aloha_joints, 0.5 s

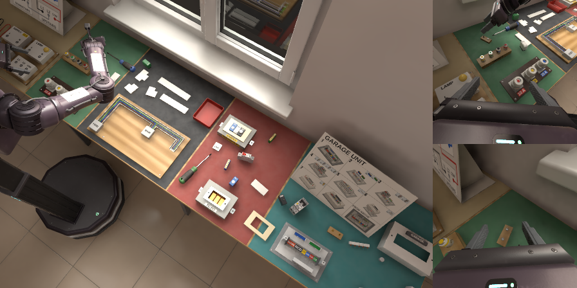R joints 61 25 -83 67 -22 -16 -106, 694 -13 90, 61 44 -66, 58 -81 0, 75. L joints 8 85 -33 129 -31 -2 -115, 420 184 171, 41 -58 -71, -82 -57 0, 110. Torso joints 807. Base. Camera -200 -992 1508, 36 12 -92, 33 -94 1
[0.144, 1.490, -0.571, 2.257, -0.537, -0.037, -2.012, 1.00, 1.062, 0.429, -1.444, 1.174, -0.391, -0.275, -1.842, 0.68, 0.807, 0.000, 0.000, 0.000]

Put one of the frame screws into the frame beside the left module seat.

[0.144, 1.490, -0.571, 2.257, -0.537, -0.037, -2.012, 1.00, 1.047, 0.356, -1.465, 1.038, -0.346, -0.215, -1.879, 0.32, 0.807, 0.000, 0.000, 0.000]
